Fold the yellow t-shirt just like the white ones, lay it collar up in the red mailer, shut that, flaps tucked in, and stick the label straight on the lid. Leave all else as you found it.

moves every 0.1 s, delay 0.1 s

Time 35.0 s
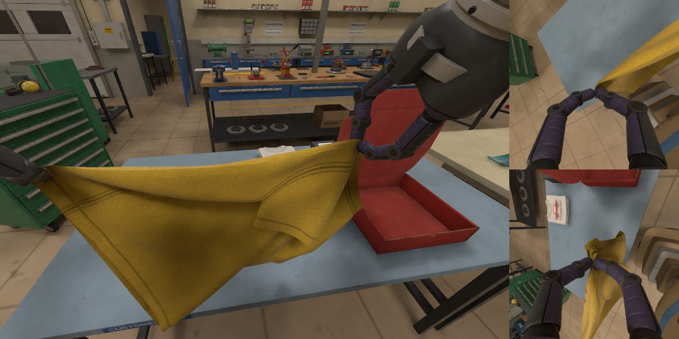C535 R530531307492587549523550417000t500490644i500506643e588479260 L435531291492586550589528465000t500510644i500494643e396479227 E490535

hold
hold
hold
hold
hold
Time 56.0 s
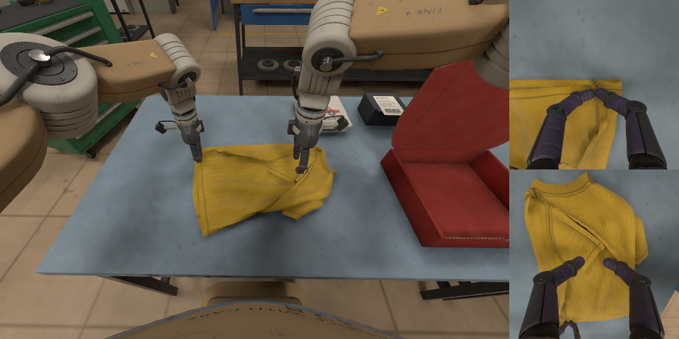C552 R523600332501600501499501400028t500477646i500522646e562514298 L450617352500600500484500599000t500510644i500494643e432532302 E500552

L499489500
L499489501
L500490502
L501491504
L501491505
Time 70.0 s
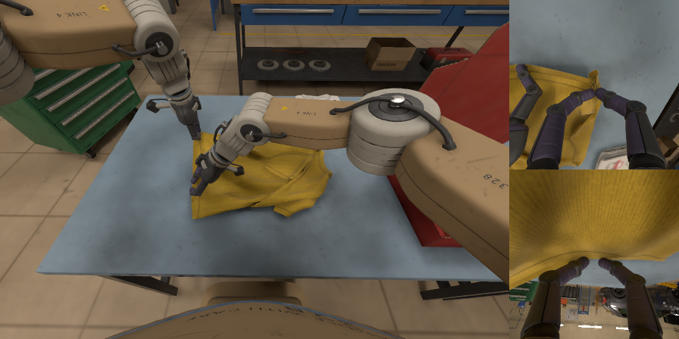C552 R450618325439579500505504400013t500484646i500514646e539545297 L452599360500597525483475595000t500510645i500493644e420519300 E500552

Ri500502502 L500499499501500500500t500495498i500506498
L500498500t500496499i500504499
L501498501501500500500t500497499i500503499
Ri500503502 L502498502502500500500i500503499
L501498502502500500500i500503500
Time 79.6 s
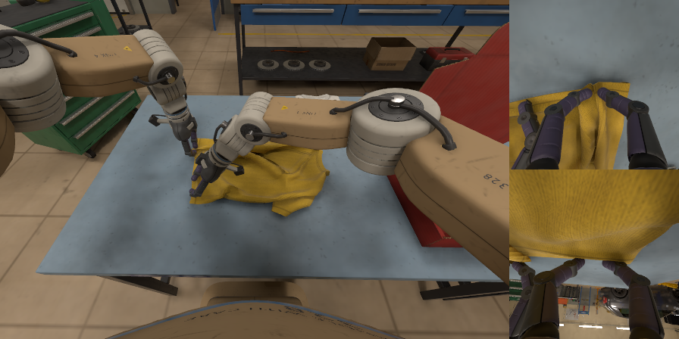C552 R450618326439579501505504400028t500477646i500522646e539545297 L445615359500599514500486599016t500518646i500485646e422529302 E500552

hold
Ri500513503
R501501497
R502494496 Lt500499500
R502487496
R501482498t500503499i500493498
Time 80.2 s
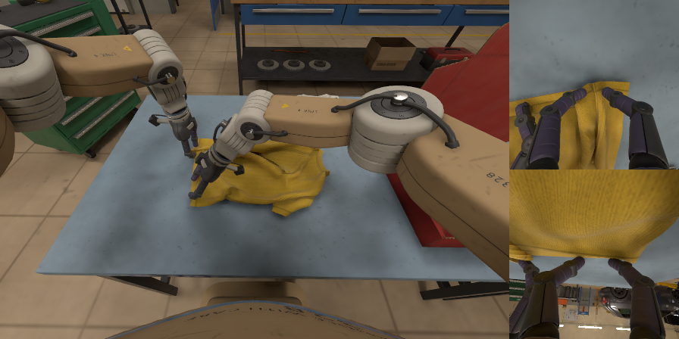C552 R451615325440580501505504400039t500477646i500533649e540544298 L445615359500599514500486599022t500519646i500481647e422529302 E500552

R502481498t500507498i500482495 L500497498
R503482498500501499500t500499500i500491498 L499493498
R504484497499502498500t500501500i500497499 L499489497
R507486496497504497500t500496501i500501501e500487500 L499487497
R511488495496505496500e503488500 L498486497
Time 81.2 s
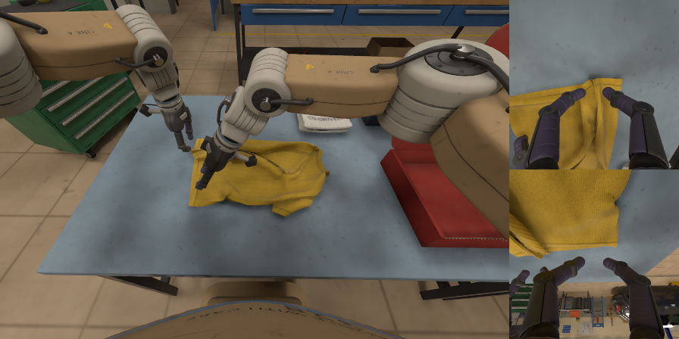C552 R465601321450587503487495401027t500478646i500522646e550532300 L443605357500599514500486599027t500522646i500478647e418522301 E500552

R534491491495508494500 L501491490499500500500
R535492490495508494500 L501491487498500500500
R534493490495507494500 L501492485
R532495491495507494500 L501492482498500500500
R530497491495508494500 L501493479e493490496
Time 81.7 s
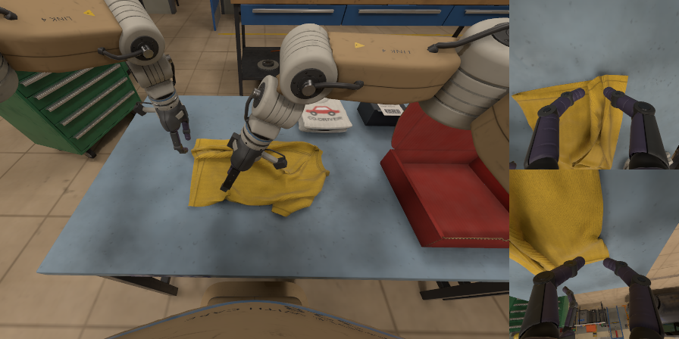C552 R481598317459591502472490404027t500478646i500522646e562528301 L444602351500599512500488599028t500523646i500478647e413519299 E500552

R527498491496509493500 L501494478498500500500e492489495
R525498492497509492500 L502494476498500500500
R524498493497509493500 L502495477498500500500e493493496
R523499493497509493500e506488497 L502497476498500500500e495491496
R522500493498509493500e502483496 L503497478497500500500
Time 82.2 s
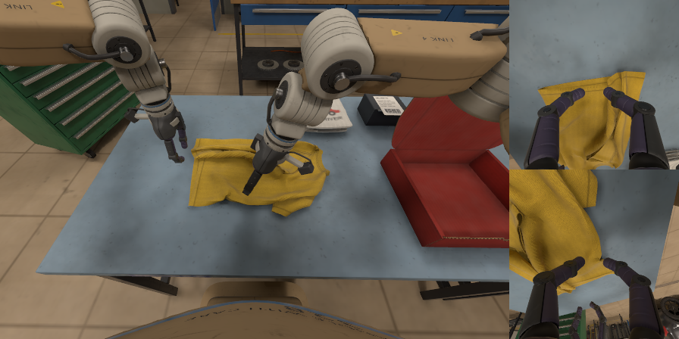C552 R495598313471596503455488412027t500478646i500522646e568523300 L444599339500600509500491600028t500523646i500478647e407513296 E500552

R522500493498509493500e504487497 L503497479
R520500493498509493500e502489497 L504498481498500500500
R520500493498508493500e501489497 L504499482498500500500
R519500494498508494500e502493498 L504499483497500500500
R517500494498508494500e500494498 L505498484
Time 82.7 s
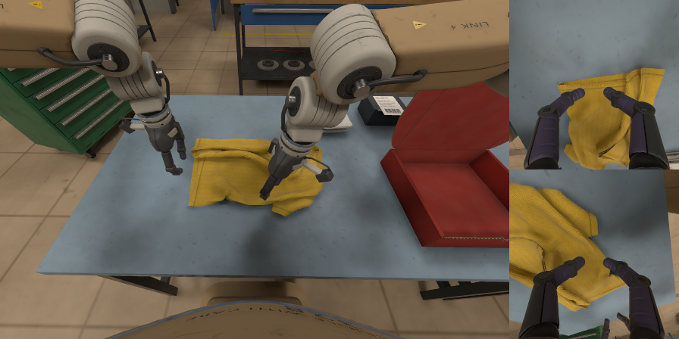C552 R507599310483598503439492421027t500478646i500522646e570517299 L446599329500600505500495600028t500523646i500478647e405511295 E500552

R517501494498508494500e498492497 L506499484498500500500e503496499
R516502494498507494500e498490497 L506499485498500500500e505493498
R514502495499506495500 L506498486498500500500e504495499
R513502496499506495500 L505499486498500500500
R512502496499506495500 L505499487
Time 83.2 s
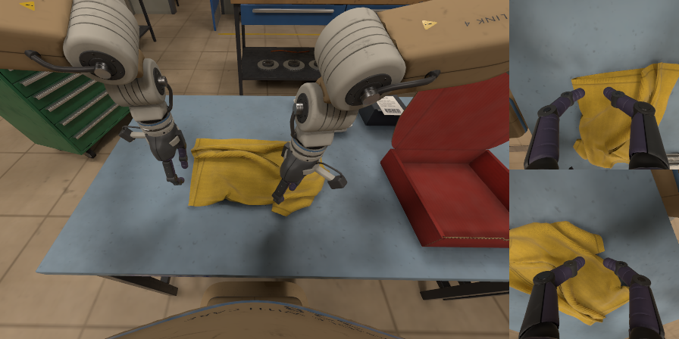C552 R516600308494600502428497431027t500478646i500522646e570513297 L449599321500600502500498600028t500523646i500478647e405509294 E500552

R511502496499506496500e497494498 L505499488499500500500
R510502496499505496500e497493498 L505499489498500500500
R509501496499504497500e498497499 L504499490
R506501497499503498500e499500500 L502499494
Re499500500
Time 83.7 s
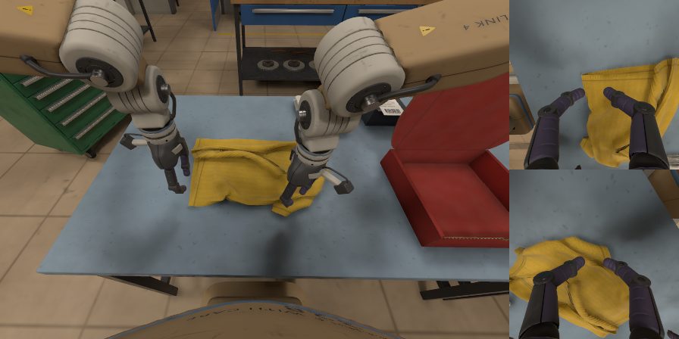C552 R520602306500600500423500437027t500478646i500522646e569511297 L451599317500600500500500600028t500523646i500478647e406509294 E500552

hold
hold
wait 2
R499499499
hold
hold
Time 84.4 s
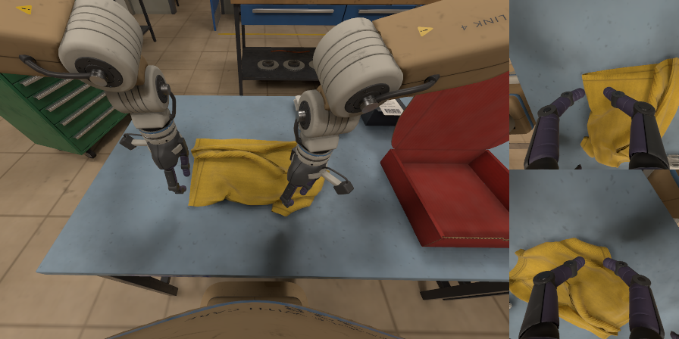C552 R520602306500600500423500437027t500478646i500522646e568511297 L451599317500600500500500600028t500523646i500478647e406509294 E500552

Rt500501500 L501499499500501500500t500499500i500501500
Rt500503499i500496499 L501499498500504500500
R501500499500501500500t500501500i500499500 L501500498500508500500
R501501499500502500500 L502501498500510500500
R500501500500502500500 L502502498500511500500
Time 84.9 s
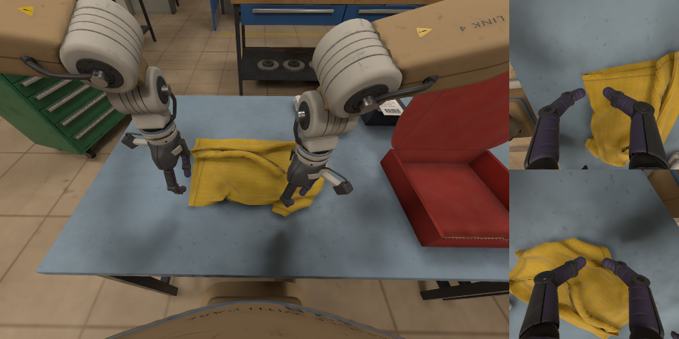C552 R520602306500600500422500438024t500479646i500520646e569511297 L451600316500600500510500599026t500522646i500479647e406509294 E500552

R500502500500502500500 L502502498500513500500
R501502499500502500500 L502502498500513500500
R501501499500502500500 L502502497501514500500
R501501499500503500500 L502502497501515500500
R500502499500503500500 L501503497500516500500
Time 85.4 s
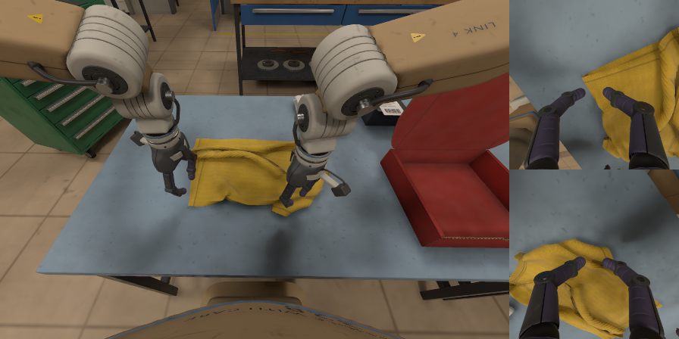C552 R520604307500600500419500441025t500479646i500520646e568513297 L452601316500600500536500593026t500522646i500479647e407509295 E500552

R500502499500503500500 L502503497500517500500
R501502499500503500500 L502503497500518500500
R501502499501503500500 L502503497500518500500
R501502499501503500500 L502503498500518500500
R500503499500503500500 L502503498500518500500e506497500
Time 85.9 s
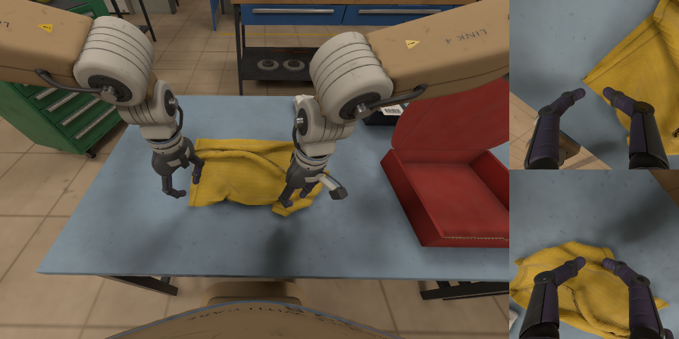C552 R520605307500600500416500446025t500479646i500520646e568514298 L453604315500600500565500576026t500522646i500479647e409510295 E500552

R501503500500503500500 L502503497500518500500
R501502500500503500500 L502503497500518500500
R501502499500503500500 L502503497500518500500
R500502499500503500500 L503503497500518500500
R500502499500503500500 L503503497500518500500
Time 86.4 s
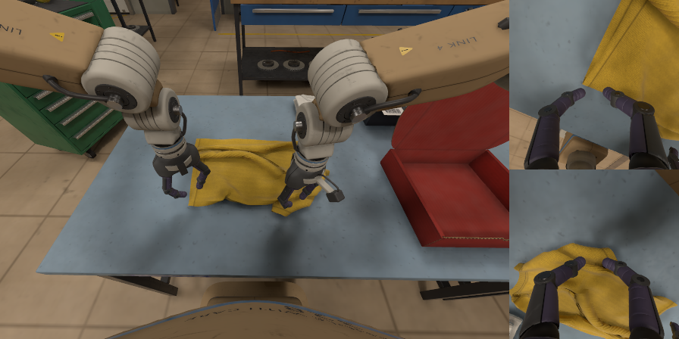C552 R520607307500600500413500451025t500479646i500520646e568516298 L454606314500600500587500550026t500522646i500479647e411509295 E500552

R501502499500502500500 L502503498500517500500
R501502499500502500500 L501503498501516500500
R501502500500503500500 L501503498501515500500
R500502500500503500500 L502502497500515500500
R500501499 L502502497500514500500
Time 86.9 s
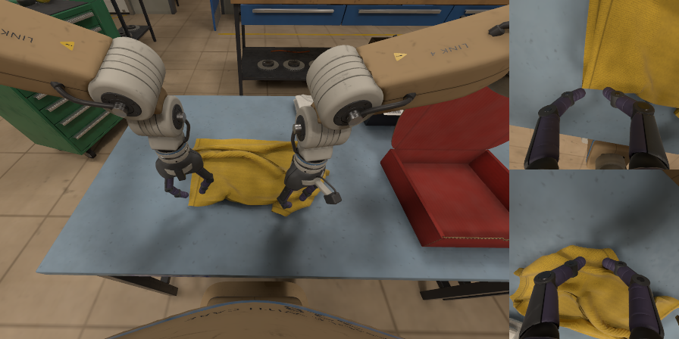C552 R520609307500600500411500455025t500479646i500520646e568517299 L455609313500600500598500522026t500522646i500479647e412509296 E500552

R500501499501502500500 L501502498500513500500
R501501499 L501502498500512500500
R501500499500502500500 L501501498500510500500
R500500499 L501501498500509500500
R500500499 L501500498
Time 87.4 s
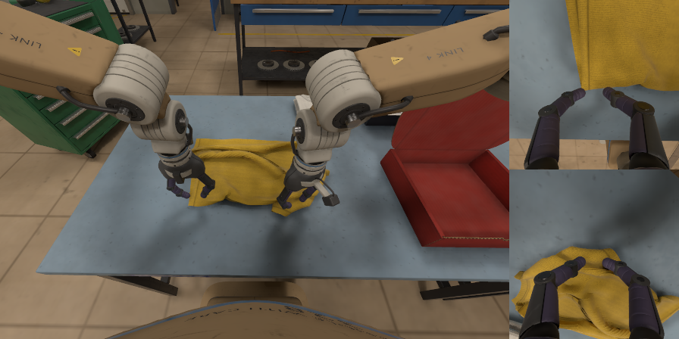C552 R520610307500600500409500458025t500479646i500520646e568518299 L456610313500600500600500499026t500522646i500479647e413509296 E500552

hold
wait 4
L500498500
hold
hold
hold
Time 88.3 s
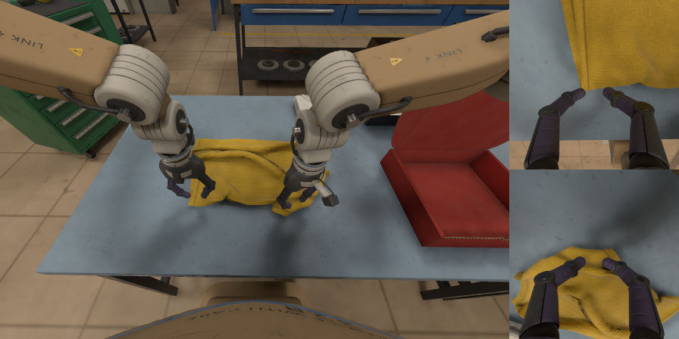C552 R520610308500600500409500458025t500479646i500520646e568518299 L456610313500600500600500499026t500522646i500479647e413509296 E500552

R500502499 L501502499
R500505499 L501505499
R500507499 L500507499
R500508499 L500508499
R500509499 L500509498
R501509498 L500509499
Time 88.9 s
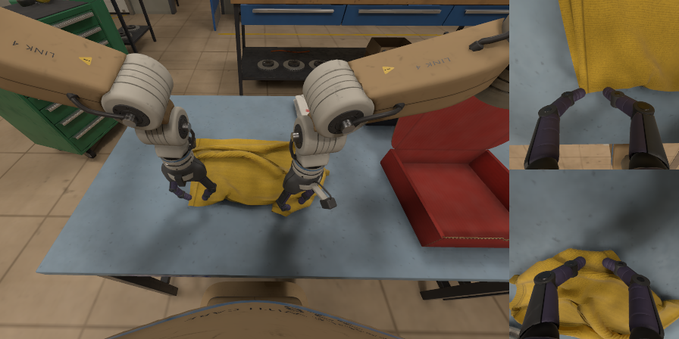C552 R520615308500600500409500458025t500479646i500520646e567521300 L456615313500600500600500499026t500522646i500479647e414513297 E500552

R501508498 L500508499
R500506499 L500506499
R500503499 L500503499
Ri500501501
Rt500499501
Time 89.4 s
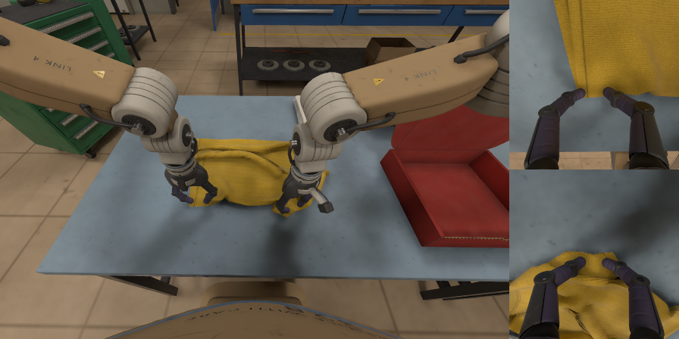C552 R520617308500600500409500458024t500479646i500520646e567523301 L456618313500600500600500499026t500522646i500479647e415515299 E500552

Ri500502501
Ri500501500 Li500501500
Rt500504499i500494499 Lt500495499i500507498
Rt500508497i500488496 Lt500491497i500513495
Rt500511496i500484495 Lt500489496i500516494
Li500511496
Rt500503500i500496499 Lt500498500i500503500
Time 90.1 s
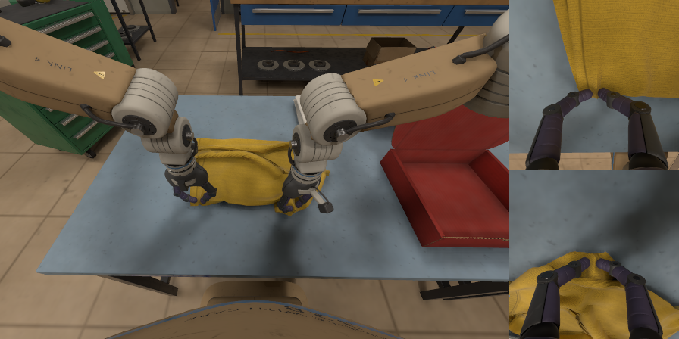C552 R520618308500600500409500458003t500488643i500508642e567523300 L456618313500600500600500499001t500511642i500493641e415515298 E500552

Rt500501501i500500501 Li500498502
Rt500500501i500501501 Lt500501502i500497503
Rt500501501i500499501 Lt500500501i500499501
Rt500505499i500493498 Lt500496499i500505498
Rt500506498i500492497 Lt500494498i500508497
Rt500507498i500491497 Lt500494498i500509497
Lt500494498
Li500509497
Rt500507498i500490496 Lt500493497
Li500510496
Lt500492497
Rt500508497i500489496
hold
R500499499 L500497499
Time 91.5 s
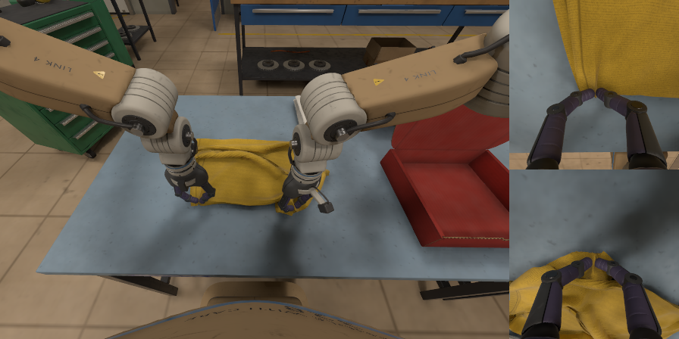C552 R520617308500600500409500458002t500490644i500508644e567523301 L456618313500600500600500499000t500510644i500493644e415515298 E500552

R500497499 L500495499
R500495499i500489495 L500493499
R500493498 L500492499
R500492498 L500493499
R500493499 L500494499
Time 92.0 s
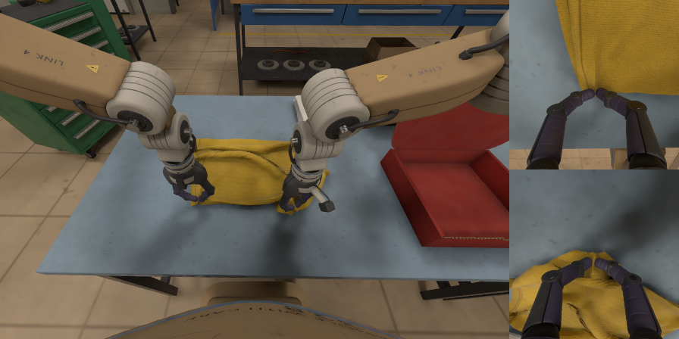C552 R520615307500600500409500458001t500490645i500508645e567522300 L456615313500600500600500499000t500510645i500493644e414513298 E500552

hold
hold
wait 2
R501497497500499500500 L500498497
R501495495500497500500 L499497496
R501494494500496500500 L498496496
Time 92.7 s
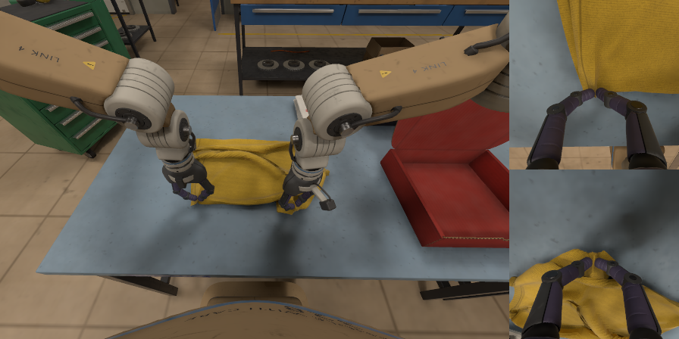C552 R520614307500600500410500456001t500490645i500508645e568521300 L456614312500600500600500499000t500510645i500493644e414512297 E500552

R502494493500496500500 L498496496
R502493493500495500500e502493498 L498496496
R502492492500494500500e501493498 L498496495
R501492491500494500500e501493498 L497496494
R501492491500494500500 L497495495
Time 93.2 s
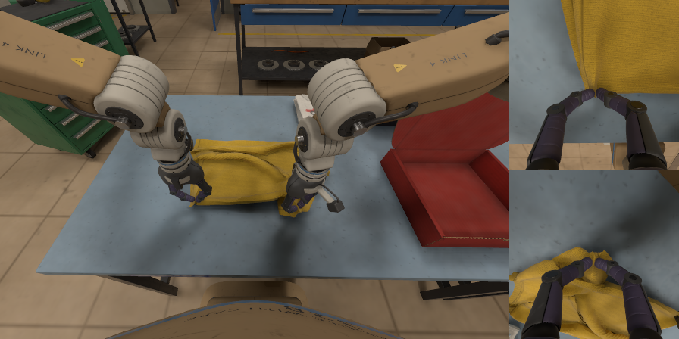C552 R521611303500600500415500447001t500490645i500508645e569517299 L454613310500600500600500499000t500510645i500493644e412511296 E500552

R502492491500494500500 L497495495
R502491491500494500500 L497495494
R502491492499494500500 L497496495
R502492492499494500500 L497496495
R502492491500494500500 L498496495
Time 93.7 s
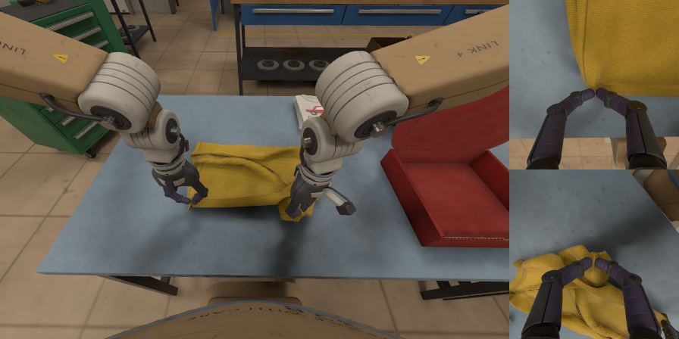C552 R522607300500600500421500439001t500490645i500508645e570514298 L453611308500600500600500499000t500510645i500493644e409509295 E500552

R502492492500494500500 L498496495
R502493493500495500500 L497496495
R501494493500496500500 L498496495e499495498
R501494493500496500500t500508497i500488495 L498496496
R501495494500496500500 L498497497
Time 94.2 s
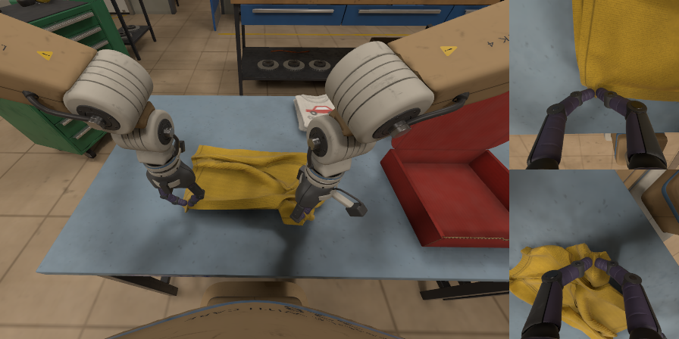C552 R523604296500600500427500432001t500490645i500508645e571511297 L452609306500600500600500499001t500511645i500493644e408507294 E500552

R501497497 L499498498
Rt500509497
Rt500509496
hold
Rt500509496i500487494
hold
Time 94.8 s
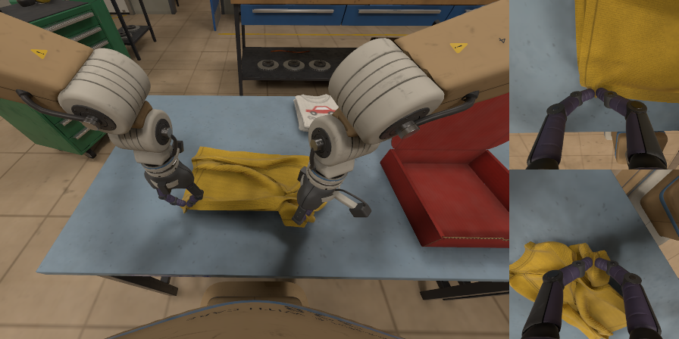C552 R523603295500600500429500430001t500490645i500508645e571511296 L451609306500600500600500499001t500511645i500493644e408507294 E500552

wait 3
B498502500
B490510500
B481520500
R497497496 B475527500
B475526500
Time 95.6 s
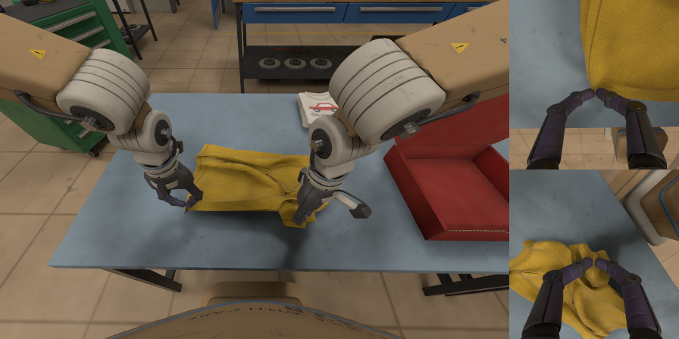C552 R522603295500600500429500430001t500490645i500508645e573511298 L451609306500600500600500499001t500511645i500493644e409507295 E500552

B481519500
hold
hold
hold
hold
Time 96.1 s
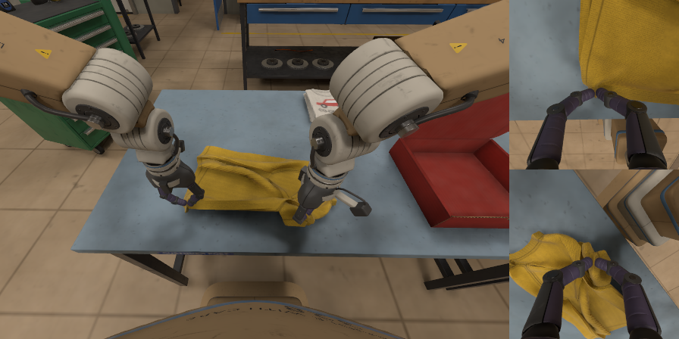C552 R523603295500600500429500430001t500490645i500508645e571511296 L451609306500600500600500499001t500511645i500493644e408507294 E500552

hold
hold
hold
hold
R501503498 L500501498
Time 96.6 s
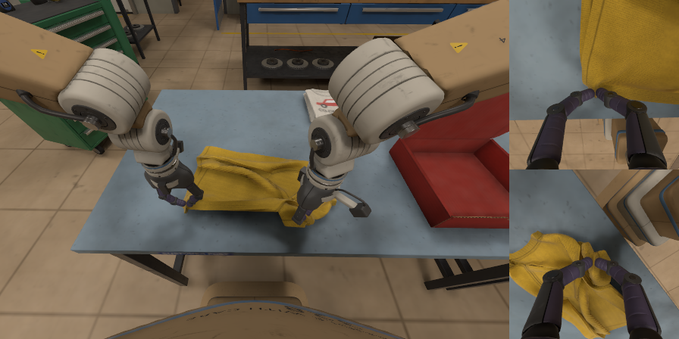C552 R523603295500600500429500430001t500490645i500508645e571511296 L451609306500600500600500499001t500511645i500493644e408507294 E500552

R501507496 L500503497
R501510496 L500505497
R502512496 L499506498
R502512496 L499506498
R502512495 L499506498
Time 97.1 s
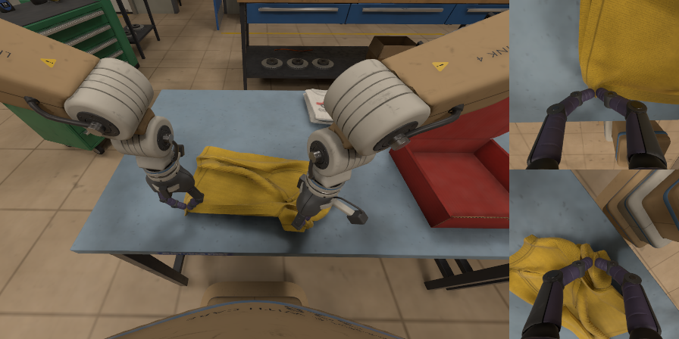C552 R523609294500600500429500430001t500490645i500508645e571515298 L451612305500600500600500499001t500511645i500493644e408509295 E500552

R501511496t500505498i500492497 L499505497t500496498i500505498
R501508496t500498500i500502500 L500504498t500503500i500496501
R502504497t500490501i500511502 L500502498t500509501i500488502
Rt500489501i500513502 Lt500510501i500486502
Ri500511501
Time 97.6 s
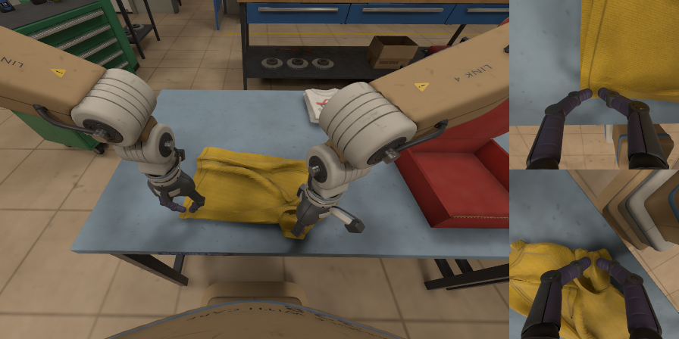C552 R524613293500600500429500430016t500482646i500516647e570518299 L450615305500600500600500499016t500518645i500485646e408511296 E500552

Rt500497500i500505500 Lt500503501i500495501
hold
Rt500499500i500501500 Li500499500
hold
R500498499 L500497499
R501494500500499500500 L499489500500497500500
R502489500500498500500 L498481502500494500500
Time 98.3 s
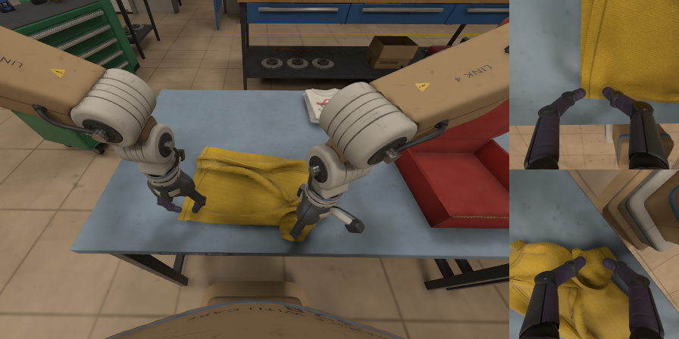C552 R524613293500600500429500430026t500479646i500521647e571517299 L450614305500600500600500500025t500521646i500479646e408510295 E500552

R503485500500498500500 L497477502500493500500
R503483500500498500500 L497475502500492500500
R503483501500497500500 L497479503500492500500
R504484502500497500500 L497484504500491500500
R504485502500497500500 L498490505500490500500
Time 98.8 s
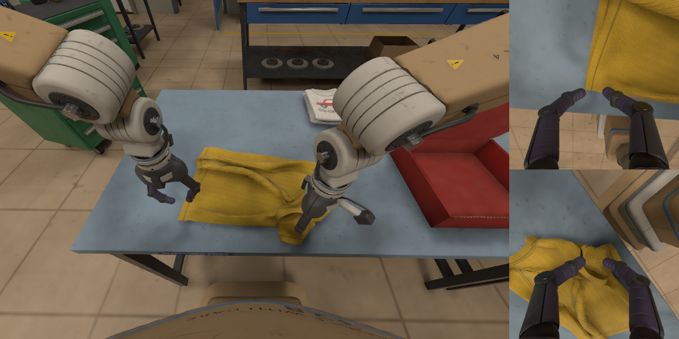C552 R525605294500600500432500426026t500479646i500521647e574512297 L449603307500600500599500514025t500521646i500479646e404504291 E500552

R504487503500497500500 L497495505500489500500
R505491504500496500500 L497497506501489500500
R505495505501495500500 L497496506501488500500
R505497505501494500500 L497496506501488500500
R505497506501493499500 L497497507501488499500
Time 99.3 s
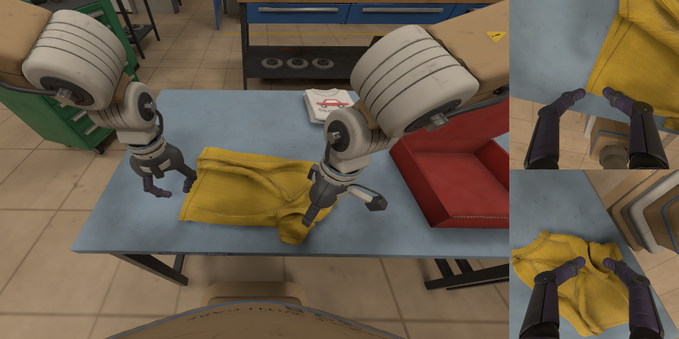C552 R528600296500600501438500421026t500479646i500521647e578509295 L447600310500600501594499535025t500521646i500479646e402504291 E500552

R505497508501493499500 L497497508501487499500e499501500
R505497509501493500500 L496496508501486500500e499498499
R506497510501492500500 L496496508501486500500
R506497512501492500500e503495497 L497497509501486499500
R506497513501493500500e503497498 L497497510501486499500
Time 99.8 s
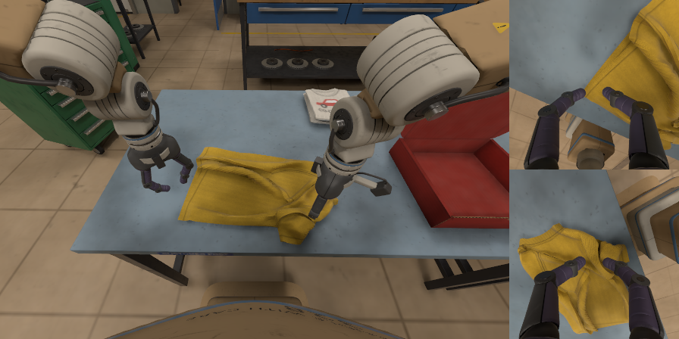C552 R531599302500600502450502413026t500479646i500521647e580508294 L445599316501600503581498558025t500521646i500479646e401504290 E500552

R506497514502492499500 L497497510501486500500
R507498515502492499500 L497498510501486500500
R507498517501492500500 L497498511502485499500
R507498518501492500500 L498497512502485499500
R506498519502493500500 L498497511501486500500
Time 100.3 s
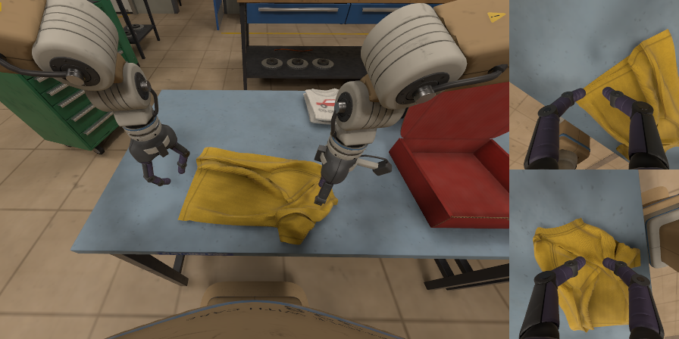C552 R534599311500600503464503407026t500479646i500521647e582508293 L443599322502600505563495578025t500521646i500479646e401506291 E500552

R506498520502493500500 L498498511501486500500
R507498520501492499500 L498498512501486499500
R507498521501492499500 L498498512501487499500
R506498521502493500500 L498498512501487500500
R506499520502494500500 L499498511501488500500
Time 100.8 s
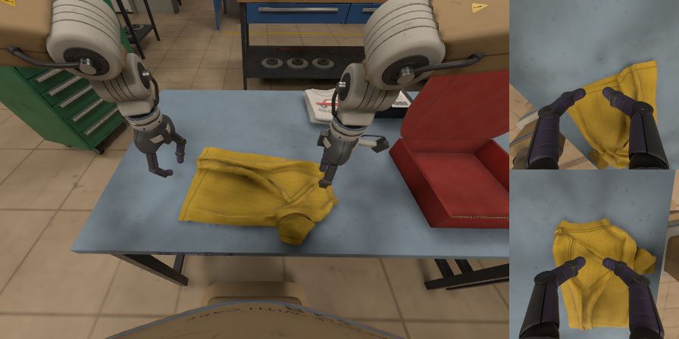C552 R538598324500600505479505402026t500479646i500521647e581509294 L442598330501600506538494592025t500521646i500479646e403507292 E500552

R506499521502493500500 L499498511501488500500
R506499521502493499500 L499498511501488500500
R505498521501494499500 L499499511501489499500
R505498520501495500500 L499499511501490499500
R505498519502495500500 L499498510501490500500
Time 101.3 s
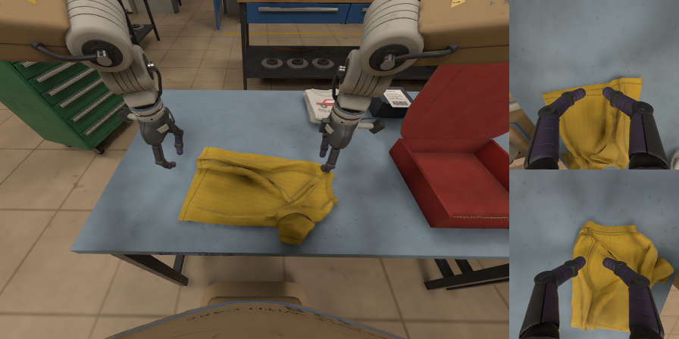C552 R541598336500600507490507401026t500479646i500521647e578510295 L442598337501600507517493598025t500521646i500479646e405509294 E500552

R505499518502495500500 L500498508501491500500
R504499517501495500500 L500498508501492500500
R504499516501496500500 L500499508501492500500
R503498514501497500500 L500499507501493500500
R503498508501498499500 L500498503501496500500
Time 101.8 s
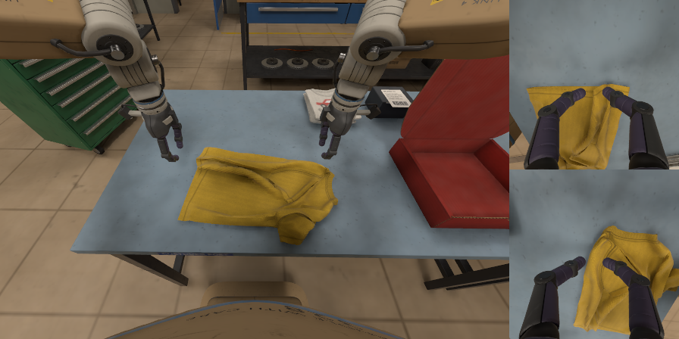C552 R543598345499600508499508400026t500479646i500521647e574511296 L441598342500600508502492600025t500521646i500479646e408511295 E500552

L500498500
R500499498501500500500
R500499498
hold
hold
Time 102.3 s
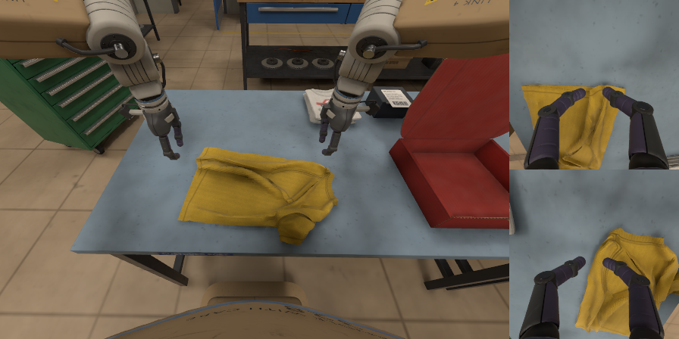C552 R544598346500600509499509400026t500479646i500521647e574511296 L441598342500600509501491600025t500521646i500479646e408511295 E500552

L500499498
R500499498
L499499498
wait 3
R501499495499502500500t500499500i500501500 L504501501499501500500t500497499i500502499
R502500492499504500500 L508503504499502500500t500493498i500508498
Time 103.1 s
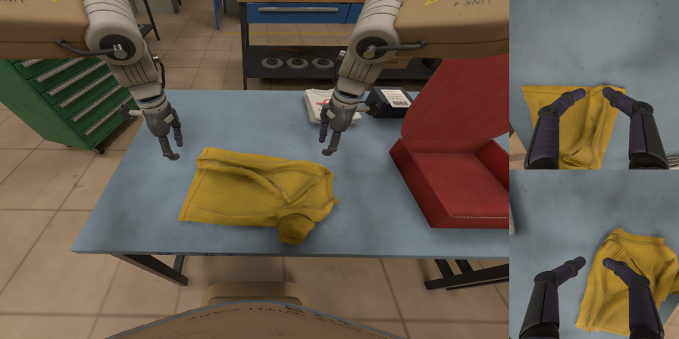C552 R544598346500600508498508400026t500478646i500521647e574512296 L442598342500600508502492600024t500521646i500479646e409511296 E500552

R503502491499506500500 L511505506499502500500t500498499i500502499
R504503490498506500500e501501500 L511506506498503500500t500495498i500507498
R504505490498507501500 L511507507498504500500t500500501i500499501
R504507490498508501500 L510508506498504500500t500496499i500505499
R503509490497508500500 L510510506498504500500t500503502i500497502
